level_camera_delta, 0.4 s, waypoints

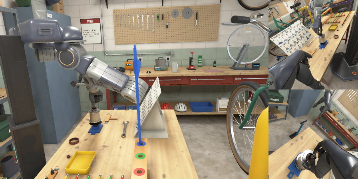R -254 387 1069, 0 100 0, -9 0 100, 5, tips 18 33 106, 19 60 108, 7 45 63, -10 42 57, -22 41 51. L -388 335 1351, -15 97 -21, -80 0 60, 71, tips 15 12 123, 15 -104 124, 6 -44 74, -10 -40 66, -21 -39 60. Base. Camera 1393, -1 26 97, 100 3 0

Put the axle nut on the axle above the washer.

R500500500500497499505t500496501i500504500m500500500r499500500l500499501 L500500500500500500499t500500500i500498500m500500500r500500500l500500500 B500500500
